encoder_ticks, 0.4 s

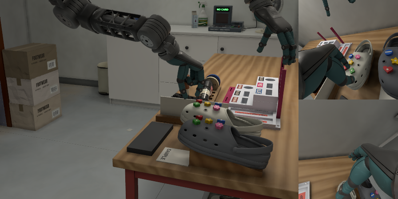R joints -58 145 26 113 -84 73 2, 432 -334 284, 14 4 -99, -49 -87 -10, 96, tips 15 -12 123, 21 106 124, 4 106 125, -13 107 122. L joints 47 15 -102 111 5 -71 77, 295 -128 168, 2 -7 -100, -82 57 -5, 14, tips 15 -27 124, 15 -67 126, 6 -44 74, -10 -40 66. Torso joints 552. Base. Camera -620 -507 476, 82 47 -32, 50 -87 0
1384,3693,2345,3330,1092,2876,2074,96,15,-12,123,21,106,124,4,106,125,-13,107,122,2586,2216,883,3313,2104,1241,2920,14,15,-27,124,15,-67,126,6,-44,74,-10,-40,66,552,0,0,2048

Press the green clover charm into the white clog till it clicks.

1384,3693,2345,3330,1093,2876,2075,96,15,-12,123,21,106,124,4,106,125,-13,107,122,2622,2255,907,3449,2146,1147,2912,15,15,-26,124,15,-68,126,6,-44,74,-10,-40,66,551,0,0,2048
